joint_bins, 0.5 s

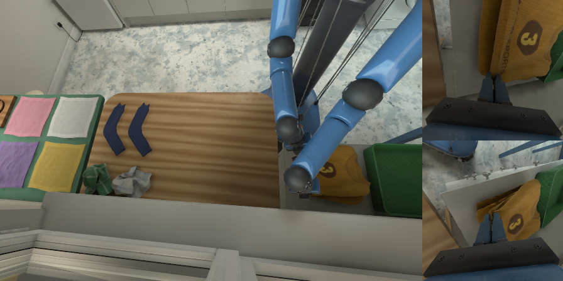R joints -32 25 69 31 -85 4, 474 171 219, -15 51 -84, -43 73 52, 8. L joints -6 39 47 -24 -99 34, 610 252 220, -17 42 -89, -45 77 45, 8. Torso joints 694. Base. Camera 815 42 1028, -20 -27 -94, -56 82 -12

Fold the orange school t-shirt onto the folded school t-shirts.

132 128 117 131 135 119 19 123 149 75 122 149 144 23 128 128 128 128
